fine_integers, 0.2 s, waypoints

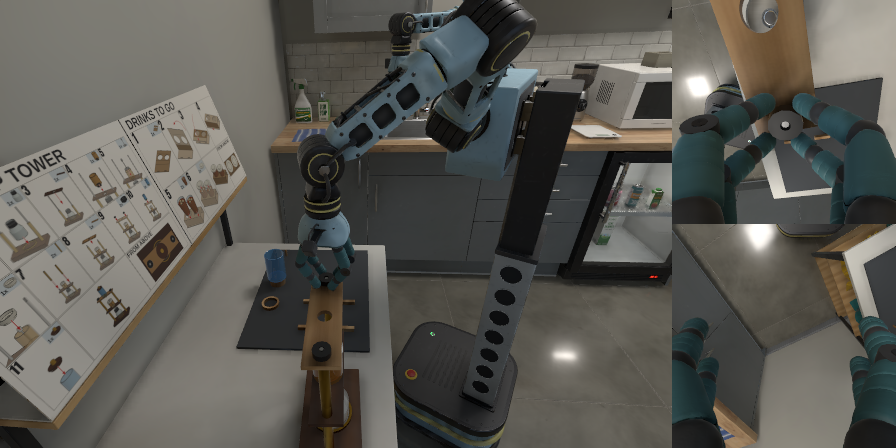R 378 -160 478, 0 0 -100, 0 100 0, 112, tips 19 -66 131, 19 66 131, -19 66 131, -19 -66 131. L 159 616 315, 0 1 -100, 95 32 0, 12, tips 19 14 131, 19 -14 131, -19 -14 131, -19 14 131. Base. Camera -142 1022 719, 49 -71 -50, -84 -55 -3
37796,-15995,47834,0,-31392,8,11170,1859,-6584,13116,1857,6568,13122,-1857,6569,13122,-1857,-6568,13122,15947,61570,31521,-18251,-25492,-66,1237,1874,1416,13065,1857,-1442,13076,-1857,-1435,13084,-1857,1389,13076,0,0,0

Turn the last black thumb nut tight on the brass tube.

37820,-16005,47819,1,-31396,-5,11170,1859,-6583,13117,1857,6567,13123,-1857,6567,13123,-1857,-6567,13123,16025,61541,31539,-19345,-24670,-47,670,1874,1016,13065,1857,-1042,13076,-1857,-1035,13084,-1857,989,13076,-5,-1,4
